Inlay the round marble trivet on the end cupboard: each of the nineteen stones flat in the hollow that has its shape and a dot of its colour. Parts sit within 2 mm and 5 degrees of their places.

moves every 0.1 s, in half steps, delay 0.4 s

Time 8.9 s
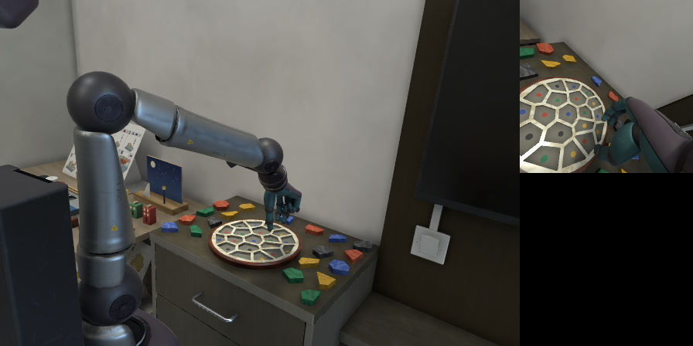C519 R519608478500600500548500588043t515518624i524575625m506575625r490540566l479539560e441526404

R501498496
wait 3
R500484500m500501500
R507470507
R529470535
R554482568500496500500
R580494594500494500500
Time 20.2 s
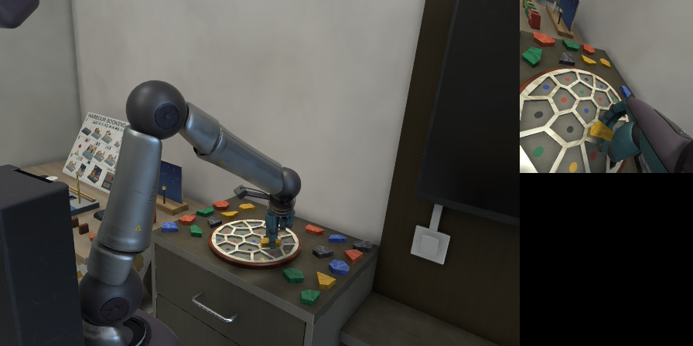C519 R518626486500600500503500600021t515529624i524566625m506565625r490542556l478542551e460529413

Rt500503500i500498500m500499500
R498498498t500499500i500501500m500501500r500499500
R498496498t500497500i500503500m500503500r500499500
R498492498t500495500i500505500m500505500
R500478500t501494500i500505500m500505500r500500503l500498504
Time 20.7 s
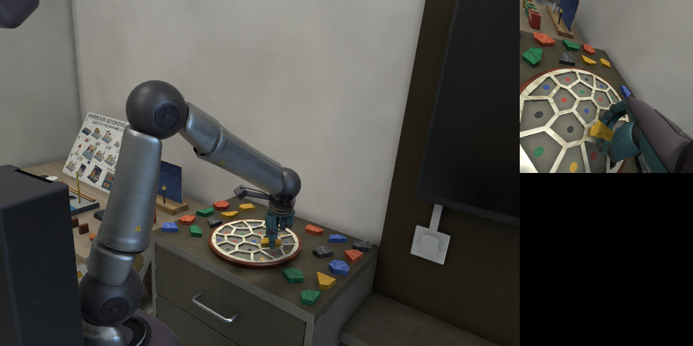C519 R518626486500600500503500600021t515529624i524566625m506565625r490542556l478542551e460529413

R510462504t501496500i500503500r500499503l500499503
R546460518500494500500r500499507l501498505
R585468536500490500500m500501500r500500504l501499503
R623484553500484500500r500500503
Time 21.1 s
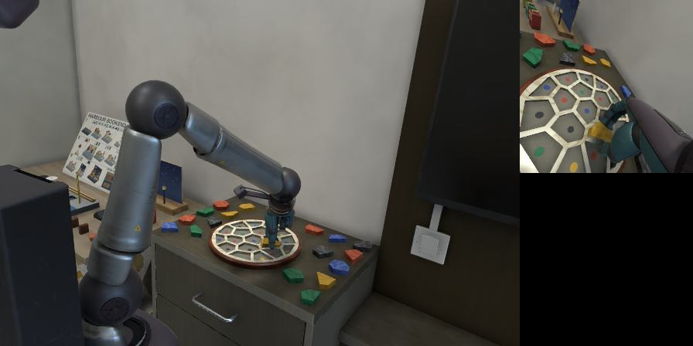C519 R517626486500600500503500600028t514525624i524569625m506568625r490542556l478542551e460529413

R646494562500482500500r500500502l500500502e622560571
R656498564502482500500r500500502
R654500564500482500500r500500502l500500502
R642506560500482500500r500500502
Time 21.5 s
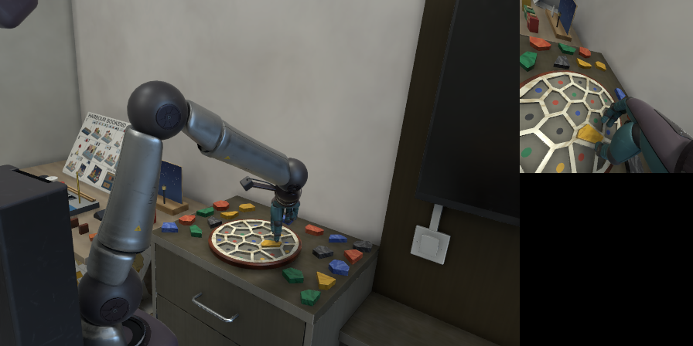C519 R523621489500600500501500600035t515522624i524572625m506572625r490541562l479539556e463530415

R623512553500484498500l501500501
R591524539l501500501
R557530524502494498500
R527524510
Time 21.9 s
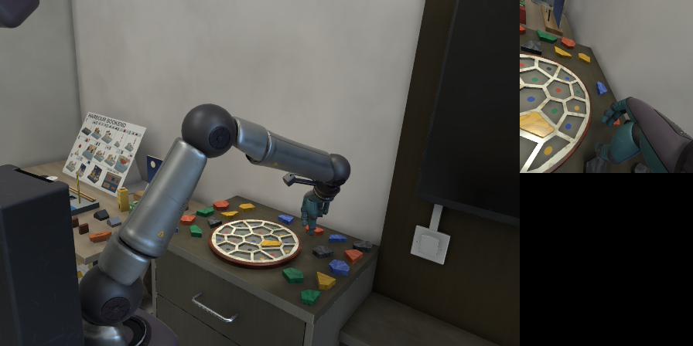C519 R547620499499600500491500600036t515522624i524572625m507572625r490541564l478539558e484541426

R512514504
hold
hold
hold
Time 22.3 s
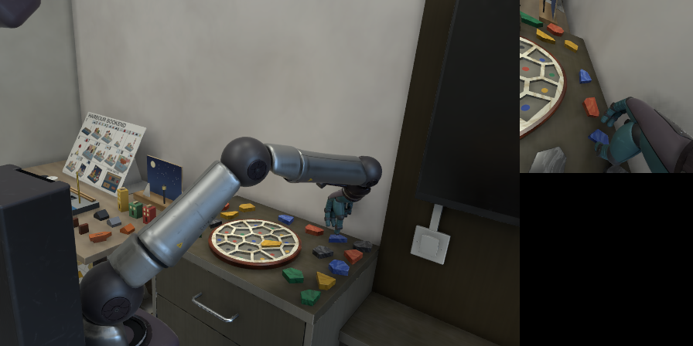C519 R564623507499600499483501599036t515522624i524572625m507572625r490541566l479539559e499556434

hold
R498514500
R498526500500502500500
R498532500
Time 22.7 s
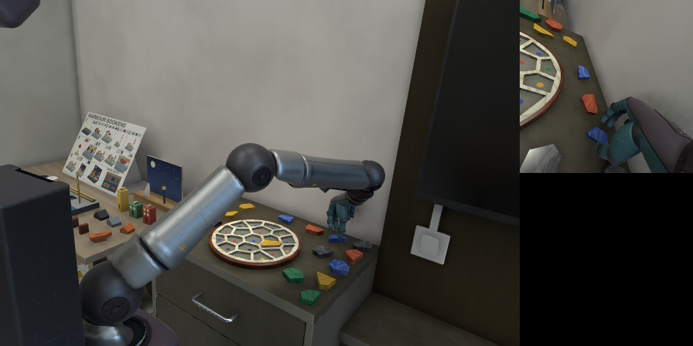C519 R566625507500600500483500599036t515522624i524572625m507572625r490541566l479539559e501559435

R498526498
R498514498
hold
hold
hold
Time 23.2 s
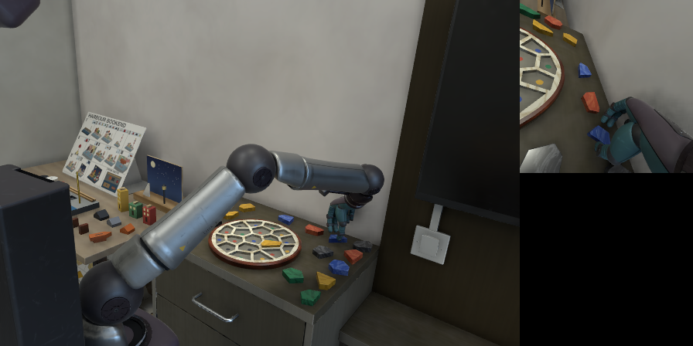C519 R566629508500600500484500599036t515522624i524572625m507572625r490541566l479539559e501559435

Rt500506500i500494500m500494500
Rt500502500i500499500m500499500
Rt500507499i499497500m500497499r500500499l500500499
Rt500504500i500495500m500495500r500499500l500500501
Ri500495500m500495500l500500501
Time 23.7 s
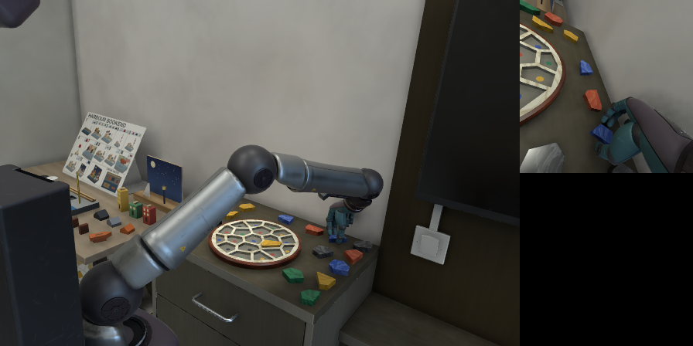C519 R566631507500600500484500599036t515522624i524572625m507572625r490541566l479539559e501559435

Rt500503500i500495500m500496500
Rt500501500i500499500m500499500
Rt500506498i499497499m500498499r500501499l500500499
Rt501512497i499495498m499495498r500500497l500500497
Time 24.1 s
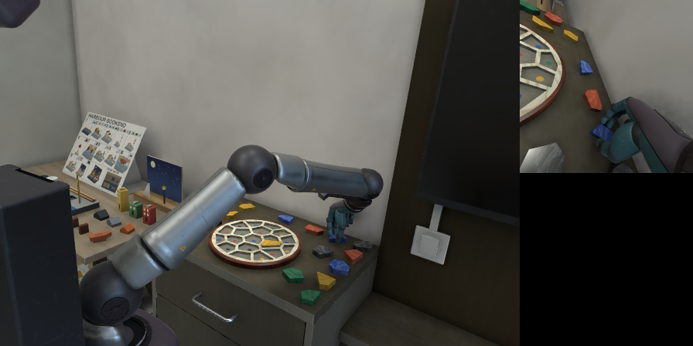C519 R566631507500600500484500599025t515528624i524567625m507567625r490540566l479539559e501559435

Rt501514496i499493498m499494498l501500497
R498496500r500500497
R498488500i499493498m500493498r500500497l501501498
R496474497r500500497l501500498
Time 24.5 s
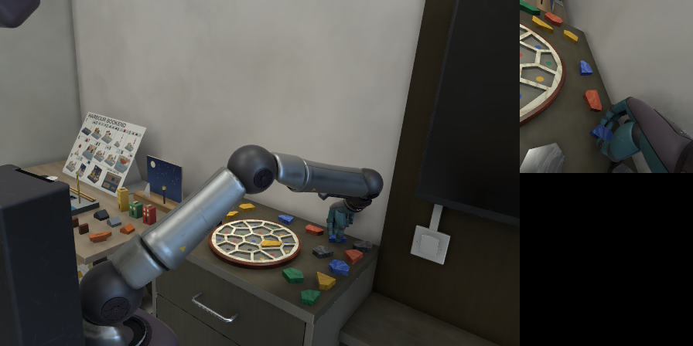C519 R566631507500600500484500599021t515529624i524565625m507565625r490540565l479539559e501559435

R485456495500508498500r500500497l500500498
R467442493498518498500r500500497l500500498
R431448489496536497500
R397460483497552495500r500501498l500501498
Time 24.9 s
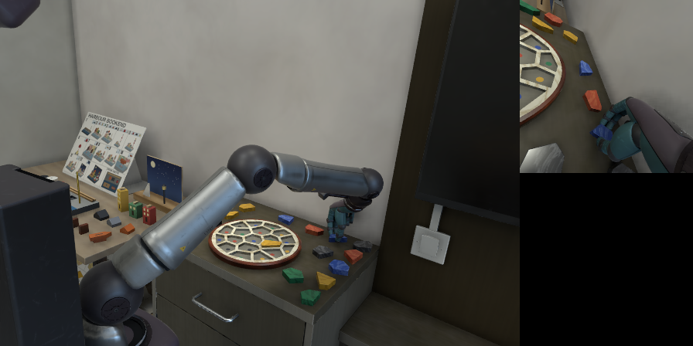C519 R566630508500600500484500599020t515530624i523564625m506564625r490540562l479540556e501559435

R368478476497566493500
R355488470495576493500
R357494468497576493500r500501499l500501498
R365498470497572493500
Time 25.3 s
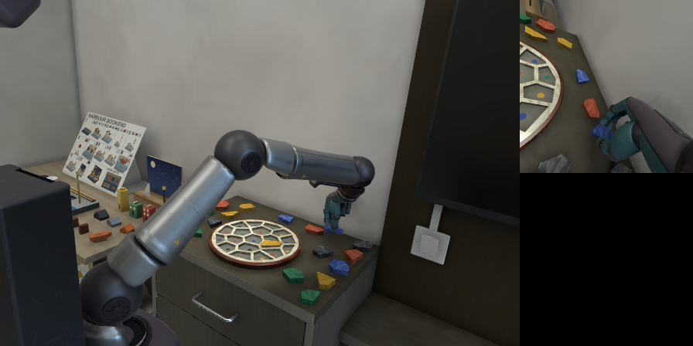C519 R560622506500600499496501600019t515530624i523564625m506564625r490540559l479540554e495552433

R377500474497564491500
R386500477497560491500r499501499
R394498481499556492500
R398498481499554494500
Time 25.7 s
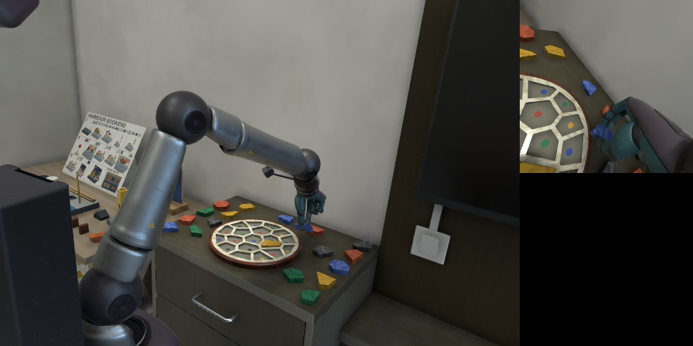C519 R537620502503600496536503593019t515530624i523564625m506564625r490541557l478541551e469534427

R400498480499552494500
R400498480499554494500
R398498479497556491500
R386498477498564489500
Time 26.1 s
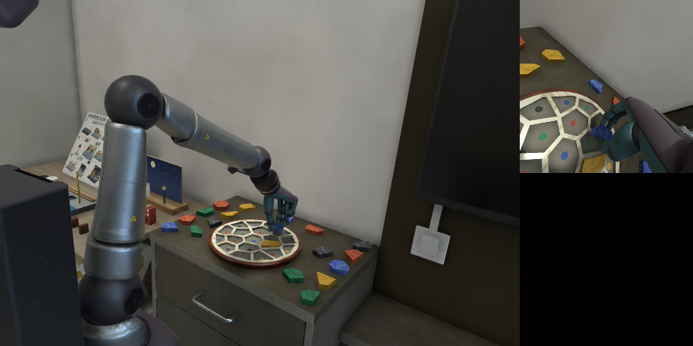C519 R519621499506600494565501576019t515530624i523564625m506564625r490542556l478542551e448528422

R378498476498568486500
R384498477500566486500
R404500480500554488500
R439508486499536492500
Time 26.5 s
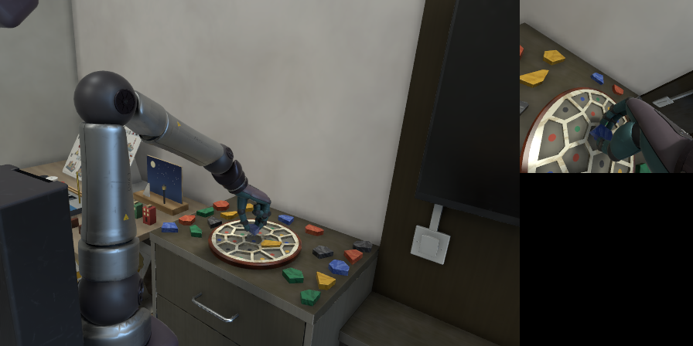C519 R502621495506599492585499553019t515530624i523564625m506564625r490542556l478542551e438527416

R469516491
R490514496
R498508498
hold
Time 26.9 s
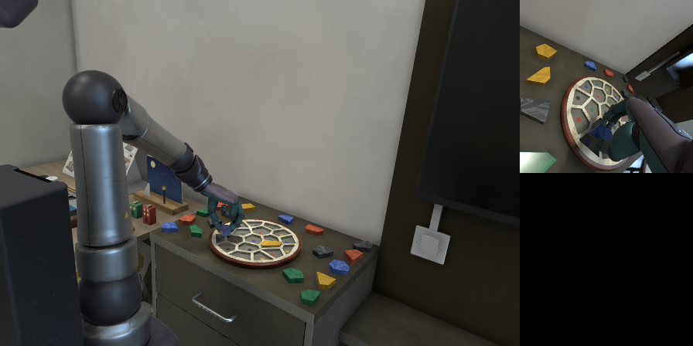C519 R484621492509599490597493522019t515530624i523564625m506564625r490542556l478542551e435526414

hold
hold
hold
hold
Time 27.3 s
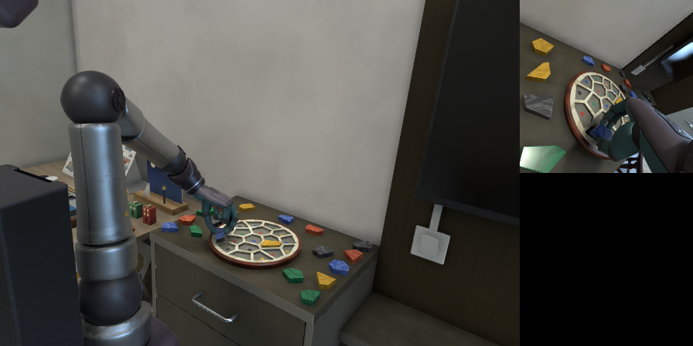C519 R481623492510599489598492517019t515530624i523564625m506564625r490542556l478542551e433527416

R502498498
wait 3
R502504498500498500500
R504508499500496498500
R504512499
R502510498
R500508500500498500500
R497504504
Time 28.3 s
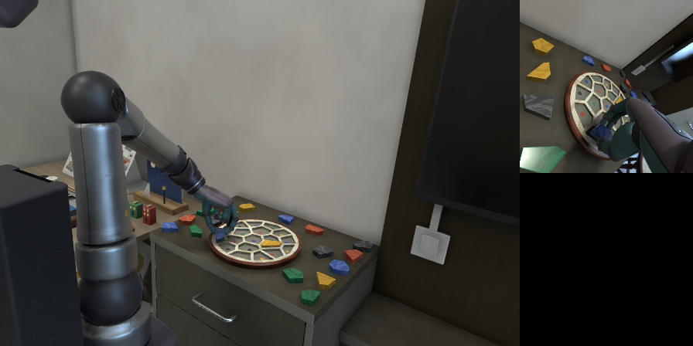C519 R482623492510599489598492517019t515530624i523564625m506564625r490542556l478542551e433527417

R495502503504498503500
R496502501507500507500
R498502498513500510500
R503504496514500512500
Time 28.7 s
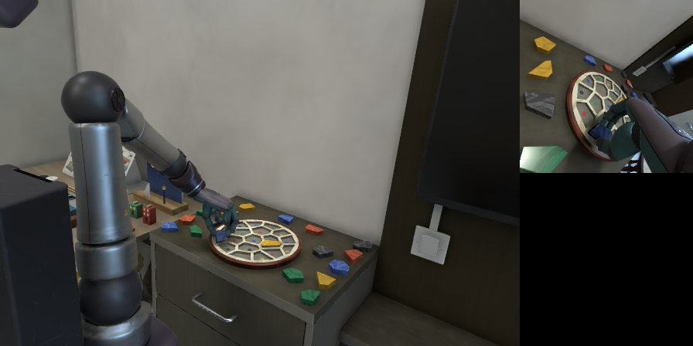C519 R482625492511599489598491519019t515530624i523564625m506564625r490542556l478542551e432527418

R501502496513500510500
Rt500512497m500493497r500501500
hold
hold
